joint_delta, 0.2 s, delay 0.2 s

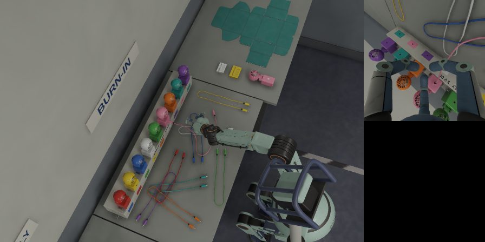R joints 4 3 105 -66 27 -30, 591 -150 131, 62 -47 -62, 33 88 -34, 23, tips 0 -20 133, 17 10 133, -17 9 132. Torso joints 53. Base. Camera 211 709 1868, 22 -42 -88, -92 -40 -4

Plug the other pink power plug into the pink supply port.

R513498505513500655501t500500500i501501499m500500500
